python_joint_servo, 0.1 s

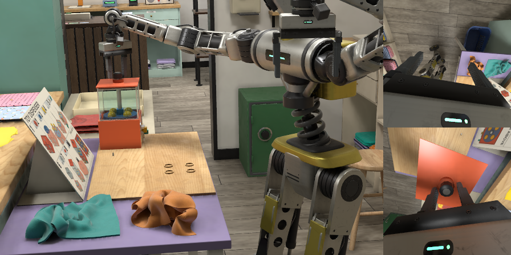R joints 75 79 -49 55 -109 110 -123, 353 -661 273, 0 -1 -100, 100 8 0, 46. L joints 170 66 -141 92 -62 114 -103, 340 420 444, 0 0 -100, 84 -54 0, 110. Torso joints 473. Base. Camera 1163 1461 697, -45 -85 -27, -88 47 -4
right.servo_j([1.308, 1.381, -0.847, 0.954, -1.901, 1.911, -2.153])
right.gripper.move(0.046)
left.servo_j([2.964, 1.145, -2.460, 1.611, -1.086, 1.993, -1.804])
left.gripper.move(0.110)
torso.move(0.473)
base.move(0.000, 0.000, 0.000)

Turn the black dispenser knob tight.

right.servo_j([1.318, 1.379, -0.857, 0.949, -1.900, 1.913, -2.504])
